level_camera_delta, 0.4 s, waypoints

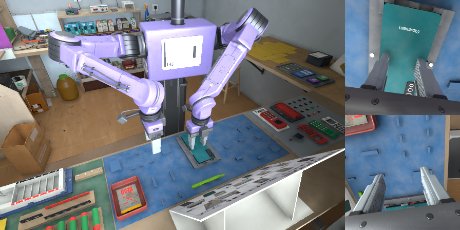R -70 502 466, 0 100 0, -41 0 91, 61. L 104 584 541, 0 100 0, 92 0 40, 44. Base. Camera 618, 0 62 78, 100 0 0

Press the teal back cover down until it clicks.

R500501498500500500500 L501516499500500500500 B500500500
